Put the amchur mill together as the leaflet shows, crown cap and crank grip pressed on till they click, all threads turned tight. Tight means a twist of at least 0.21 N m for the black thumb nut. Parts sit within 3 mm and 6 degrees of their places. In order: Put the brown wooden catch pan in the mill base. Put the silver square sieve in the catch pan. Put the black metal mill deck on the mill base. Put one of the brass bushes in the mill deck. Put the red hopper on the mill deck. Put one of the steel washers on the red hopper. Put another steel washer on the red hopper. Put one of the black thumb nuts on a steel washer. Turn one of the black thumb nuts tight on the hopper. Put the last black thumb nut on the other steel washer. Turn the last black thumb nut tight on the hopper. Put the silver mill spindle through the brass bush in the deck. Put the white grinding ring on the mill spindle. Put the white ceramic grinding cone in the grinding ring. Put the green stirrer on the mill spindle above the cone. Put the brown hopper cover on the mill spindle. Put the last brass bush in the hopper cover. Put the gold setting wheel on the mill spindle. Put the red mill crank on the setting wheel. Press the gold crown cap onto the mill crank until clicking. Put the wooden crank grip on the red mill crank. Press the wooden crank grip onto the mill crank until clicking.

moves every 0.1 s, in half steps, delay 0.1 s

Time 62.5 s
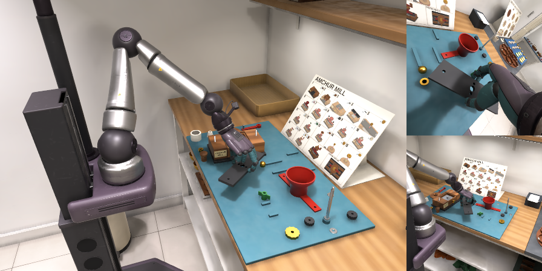C530 R525659473500600500576500435052t515514624i524581625m506581625r490543556l478542551e430564518

R498466656500566500500
R498468654500564502500
R498470654500560502500
R498472648500554502500
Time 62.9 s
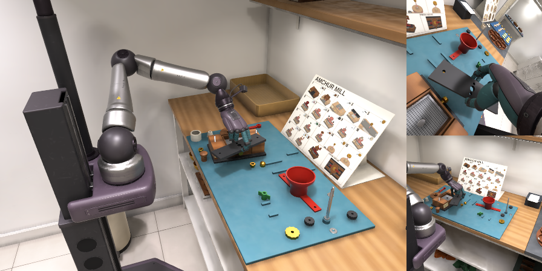C530 R525653498501600500548500412052t515514624i524581625m506581625r490543556l478542551e422585533

R500480640500546502500
R498494614500536502500
R500518576502524502500
R500530538e522530510
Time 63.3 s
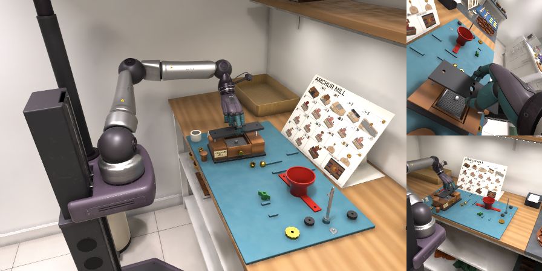C530 R524650521501600499523499403052t515514624i524581625m506581625r490543556l478542551e427594537

Re512520506
R500512502
hold
hold
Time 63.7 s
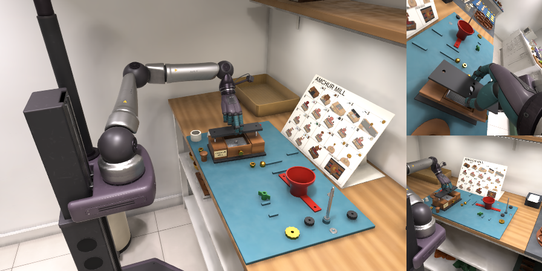C530 R524654527500600500518500402052t515514624i524581625m506581625r490543556l478542551e429598538

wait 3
R500496496
R500496494
hold
hold
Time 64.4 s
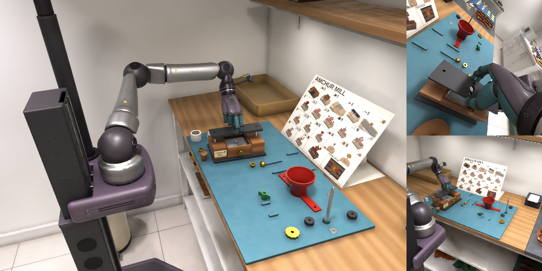C530 R524654526500600500518500402052t515514624i524581625m506581625r490543556l478542551e429597538

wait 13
R498500498500502500500
R498504498
R498506498
R498504498
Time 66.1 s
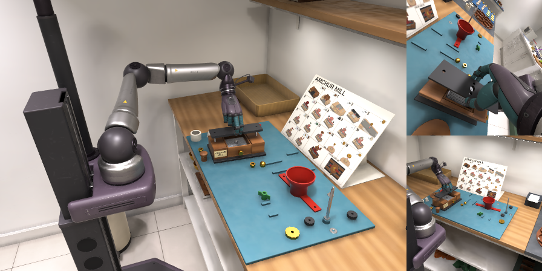C530 R524655526500600500517500402052t515514624i524581625m506581625r490543556l478542551e429598538

R498504496
hold
R498504496
R498504498
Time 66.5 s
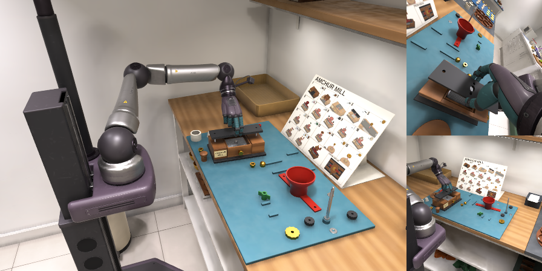C530 R524656526500600500517500401052t515514624i524581625m506581625r490543556l478542551e430598538

R498506498t503536490
R498508498
R498510498
R498510498
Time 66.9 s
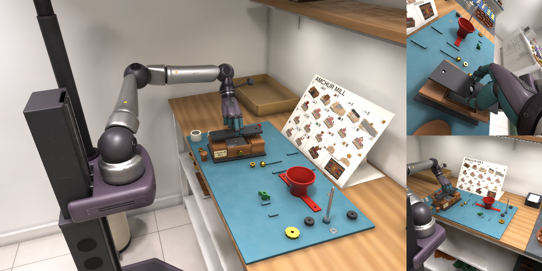C530 R524657526500600500517500401052t515514624i524581625m506581625r490543556l478542551e430599539

R498510498
R498510496
R500510496
R500510496
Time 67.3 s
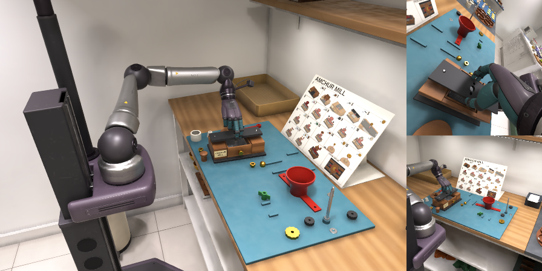C530 R524660526500600500517500401052t515514624i524581625m506581625r490543556l478542551e430600539

R500510498
R498510498
R498508498
R498508498
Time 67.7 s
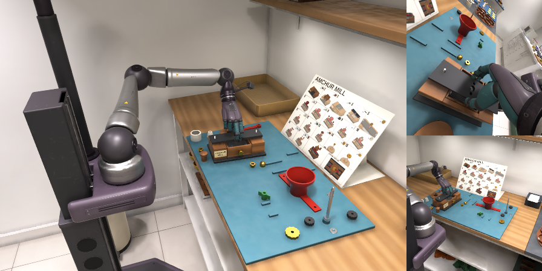C530 R524662526500600500517500401052t515514624i524581625m506581625r490543556l478542551e430601539

R498506498
R498506498
hold
hold
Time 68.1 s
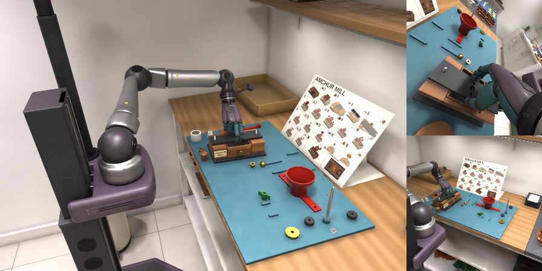C530 R524663526500600500517500401052t515514624i524581625m506581625r490543556l478542551e430601539

R498504498t501525495i499485498m499490498
Rt500506500i500496500m500498500
Rt500498500i500502500m500501500
R498502498t500497500i500504500m500504500
Rt500493499i500507500m500507500r500499501l500500501
Rt500489499i500510500m500510500r500498503l500498504
